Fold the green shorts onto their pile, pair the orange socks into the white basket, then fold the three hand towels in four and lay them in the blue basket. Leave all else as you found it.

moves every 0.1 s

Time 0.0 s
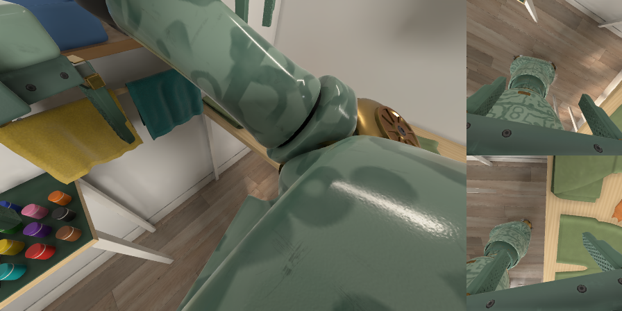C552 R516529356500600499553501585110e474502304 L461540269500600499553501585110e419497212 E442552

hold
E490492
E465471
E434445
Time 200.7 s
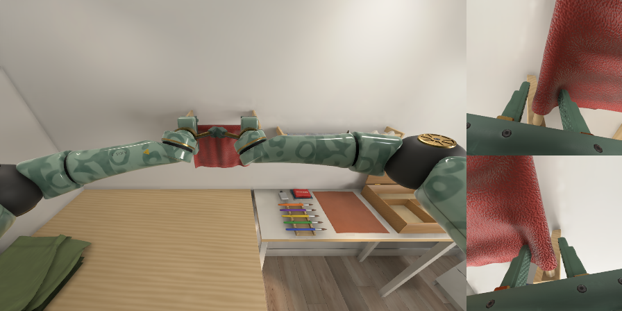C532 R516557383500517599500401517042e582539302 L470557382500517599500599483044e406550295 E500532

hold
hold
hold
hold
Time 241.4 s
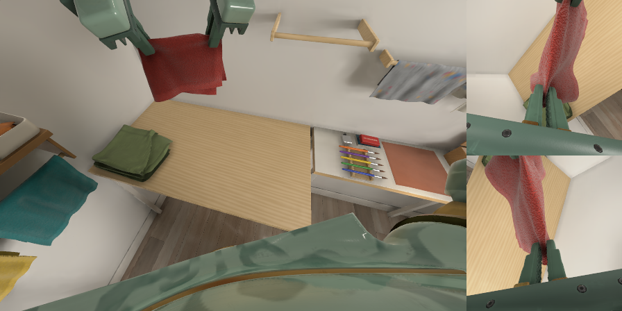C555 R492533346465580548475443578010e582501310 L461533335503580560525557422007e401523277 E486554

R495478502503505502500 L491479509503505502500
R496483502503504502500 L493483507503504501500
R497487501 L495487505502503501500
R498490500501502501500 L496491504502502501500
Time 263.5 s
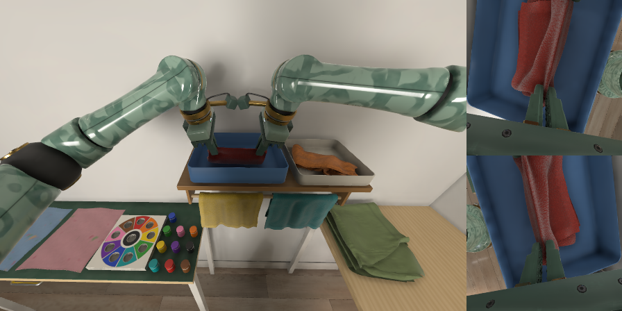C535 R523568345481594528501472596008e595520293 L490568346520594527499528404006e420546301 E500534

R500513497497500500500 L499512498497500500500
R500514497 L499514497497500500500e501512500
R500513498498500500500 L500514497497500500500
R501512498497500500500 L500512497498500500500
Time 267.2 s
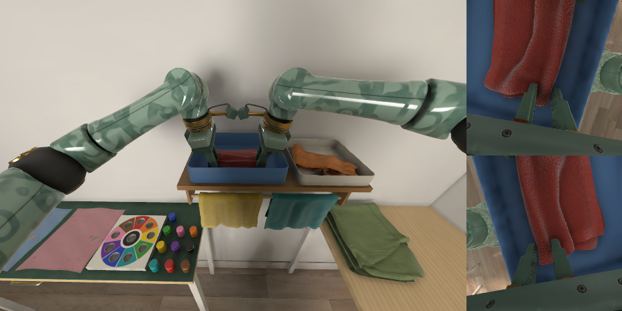C535 R523574341480597513501487599022e594523295 L490574342520597513498513401022e421548301 E500534

R502474499504500500500e502484493 L498473499504500500500
R502474499505500499500 L498474499505500500500
R502478499505500499500 L498478499505500500500
R503483499506501499500 L497483499505499501500
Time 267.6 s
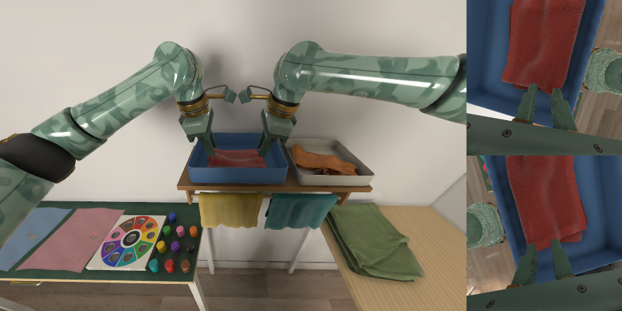C535 R524563341480596520501480598022e595517292 L489563342520596519498520402022e420541301 E500534

R503485499507501499500 L497485499506499501500
R503487498507500499503 L497487498507500502503
R503487497507501498500 L497487497508499502500
R503488496507501498503 L497488496508499501500
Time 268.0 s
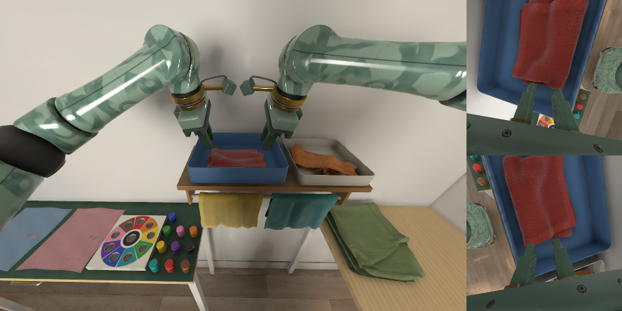C535 R525558341482594529502471596025e597513289 L487558341518594528499528404025e418537300 E500534

R503488495507501498500 L496488496507499501500
R503489495507500498500 L496489495507499502500
R504490494507500498500 L496490494507500502500
R504491493507501499500 L496491494507500502503
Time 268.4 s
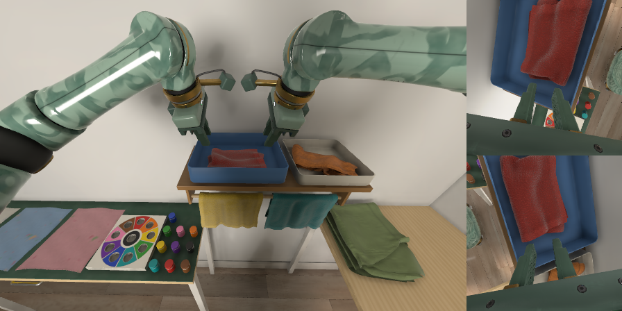C535 R527553339486591540501460592026e599510286 L486553339515591540499540408025e415534298 E500534

R504492492507501499500 L496491493507499502500e495498497
R504493492507501498503 L496492492507499501500
R504494493507501498500 L497494492507499501500
R503495493506500498500 L496495493506499502500
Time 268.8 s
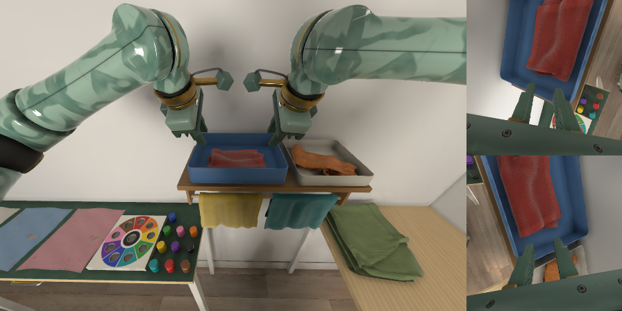C535 R528550336489586550502450586029e602508283 L484550336513586550499550413028e413534297 E500534

R503496493505500499500 L496497494505500502500
R503498494504501499500 L497498494504500501500
R502499495503501499500 L498498495503500500500
R501499496502500499500 L499498497502500500500
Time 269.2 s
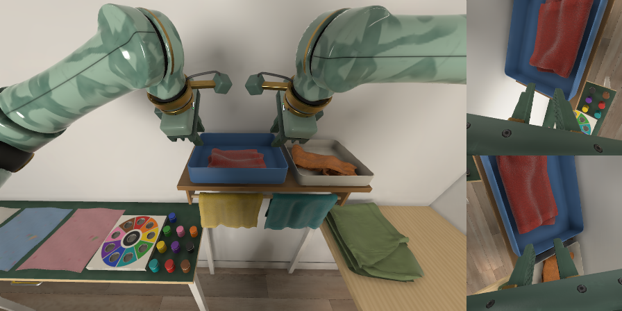C535 R530549333490583556502444583029e603506281 L482549334511583555499556417028e410533296 E500534

hold
L500500499
hold
hold
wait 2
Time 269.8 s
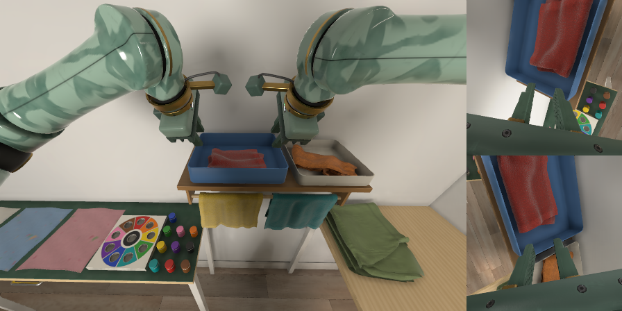C535 R530549333491582556501444583029e603506281 L482549334511582556499556417028e410532296 E500534

B496500500
B484501499
L500499498501500501500 B469503498
B456504498
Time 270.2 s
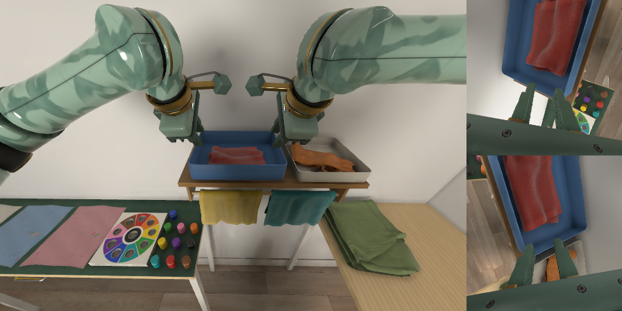C535 R530550333491583556501444583029e603506279 L482550333511583555498556417028e410532294 E500534

L499496492 B449504497
B449503497
B456503497
B468502498
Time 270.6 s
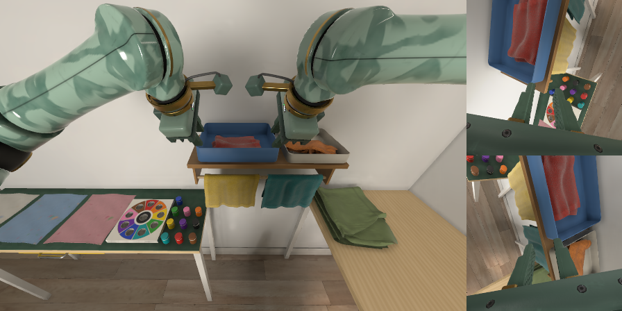C534 R530549333491582556501443582029e603506282 L482549334511582557498557418028e410532297 E500534

B483501499
hold
hold
hold
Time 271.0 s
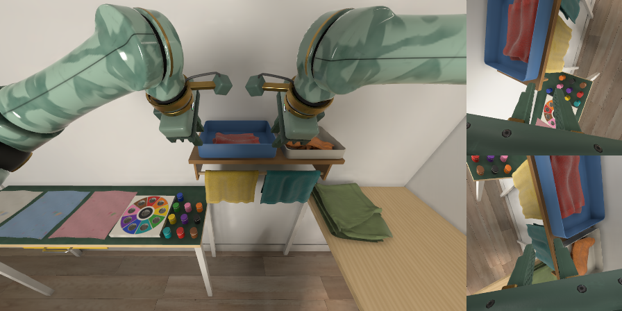C535 R530549333491582556501444583029e603506281 L482549333511582556498557418028e410532296 E500534

hold
hold
hold
hold
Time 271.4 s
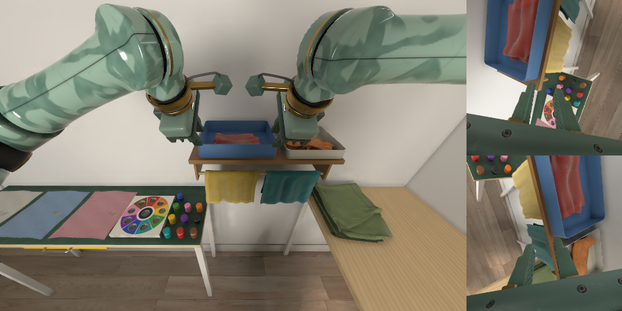C535 R530549333491582556501444583029e603506281 L482549334511582556498557418028e410532296 E500534

R499504503501500500500 L499504503501500500503
R498508503502500500503 L498509503502499500500
R497513505503500499500 L496514505503499501500
R496518508504500499500 L495518508504499501504
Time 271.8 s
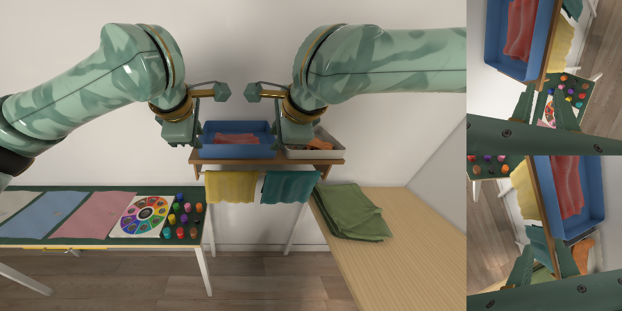C535 R529553335491581558501442581032e603508283 L481553335510581559499559419028e410535296 E500534

R495523511505500499500 L494522510505499501500
R494526512506501499500 L494526511506499501506
R494528512507501499500 L494529511506498501500
R494529511508500499503 L494530511507498501500e497533498
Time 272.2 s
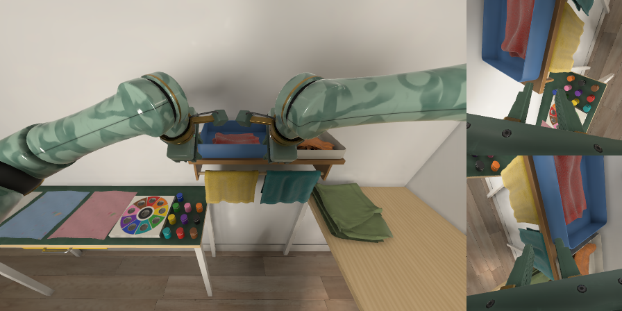C535 R527564340493576565501435576032e600514288 L479564340507576565499565424034e407546296 E500534

R496530510508500499500 L496531510508498501500e498534497
R497529509508501499500 L497530509508498501500e499531496
R498528507510501499500 L499528507510498501500
R498527506511501499503 L499528505511499501504
